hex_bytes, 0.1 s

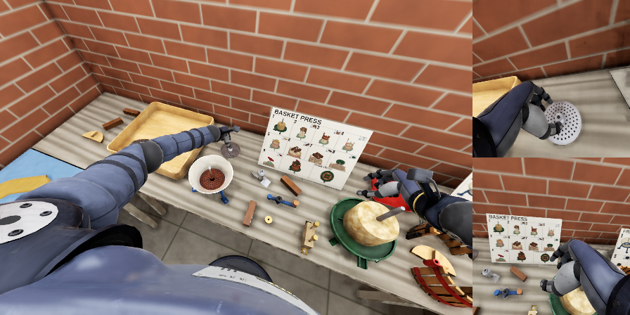R 374 470 231, -39 87 31, 63 0 78, 27, tips 15 18 125, 15 76 125, 6 44 74, -10 40 66, -21 39 60. L -36 730 612, 29 96 1, 4 0 -100, 27, tips 15 -18 124, 15 -75 125, 7 -44 74, -10 -40 66, -21 -39 60. Base. Head 17 55. Camera 1558, 0 82 57, 100 0 0

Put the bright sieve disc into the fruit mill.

7E77FE82F800800800B788008008008008008008008008008008008008008008007F0801832800800800B85800800800800800800800800800800800800800800800800800800800800
